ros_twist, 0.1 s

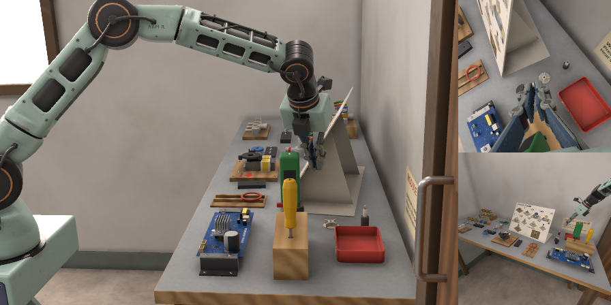R 620 336 185, 13 49 -86, 95 -30 -2, 4. Base. Camera 618 -867 556, -16 95 -28, 99 15 -5

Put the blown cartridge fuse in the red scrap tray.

twist: {linear: {x: 0.208, y: -0.098, z: -0.069}, angular: {x: -0.04, y: 0.00, z: -0.38}}
gripper: {position: 0.000}
cmd_vel: {linear: {x: 0.000, y: 0.000}, angular: {z: 0.00}}
